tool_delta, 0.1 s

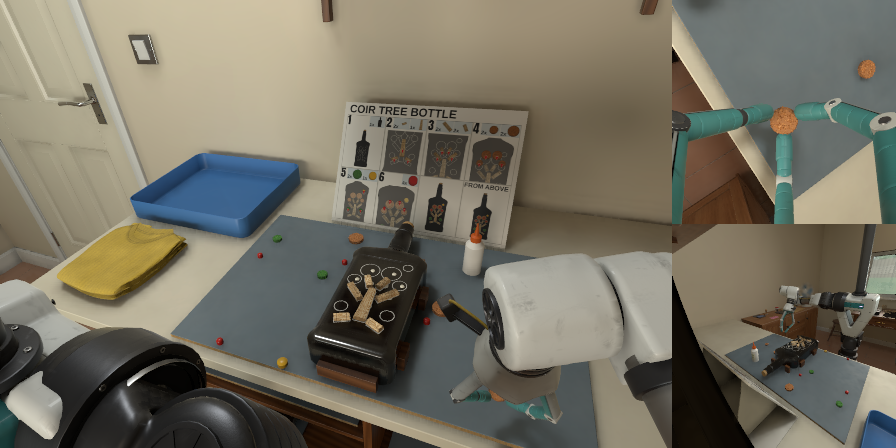R 183 502 327, 15 92 37, 96 -23 17, 21, tips 0 -17 199, 15 8 199, -14 9 199. Camera 576, -4 55 83, 100 7 0

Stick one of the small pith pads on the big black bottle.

R569485496510487491485t500502500i496498499m505496498
